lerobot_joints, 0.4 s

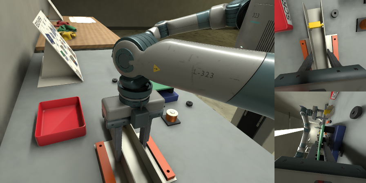R joints 63 46 -86 82 -9 67 -19, 571 -104 876, -23 97 0, 0 0 -100, 25. L joints 85 42 -89 85 86 -87 -33, 682 293 824, 0 0 -100, -97 -24 0, 56. Torso joints 619. Base. Camera 736 568 1175, -18 -84 -51, -98 17 7
{"right_j1.pos": 62.9, "right_j2.pos": 46.2, "right_j3.pos": -85.6, "right_j4.pos": 82.3, "right_j5.pos": -9.4, "right_j6.pos": 66.7, "right_j7.pos": -19.1, "right_grip.pos": 20, "left_j1.pos": 85.0, "left_j2.pos": 41.8, "left_j3.pos": -89.2, "left_j4.pos": 85.2, "left_j5.pos": 86.2, "left_j6.pos": -86.9, "left_j7.pos": -32.9, "left_grip.pos": 43, "t1.pos": 619.0, "forward.pos": 0.0, "left.pos": 0.0, "turn_left.pos": 0.0}

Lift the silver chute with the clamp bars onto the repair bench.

{"right_j1.pos": 62.8, "right_j2.pos": 46.3, "right_j3.pos": -85.6, "right_j4.pos": 82.1, "right_j5.pos": -9.4, "right_j6.pos": 66.9, "right_j7.pos": -19.2, "right_grip.pos": 0, "left_j1.pos": 84.9, "left_j2.pos": 41.9, "left_j3.pos": -89.1, "left_j4.pos": 85.3, "left_j5.pos": 86.2, "left_j6.pos": -87.0, "left_j7.pos": -32.9, "left_grip.pos": 59, "t1.pos": 619.2, "forward.pos": 0.1, "left.pos": 0.0, "turn_left.pos": 0.0}
